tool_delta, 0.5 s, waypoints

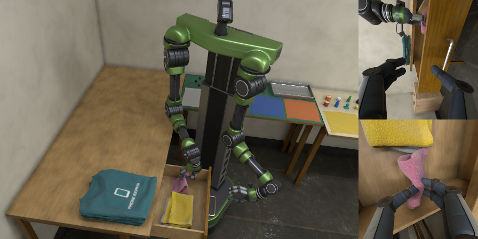R 99 1399 1087, -41 91 5, -90 -42 10, 2, tips 0 -6 141, 12 14 146, -12 12 146. L 352 1341 931, -98 17 9, 17 98 -2, 51, tips 0 34 145, 12 -33 147, -12 -33 146. Base. Camera 2113, 3 65 76, 100 -5 0

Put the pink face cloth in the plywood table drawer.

R499467513509499500498t500515492i500482492m500485493 L500500500t500500500i500499500m500500500 B500500500
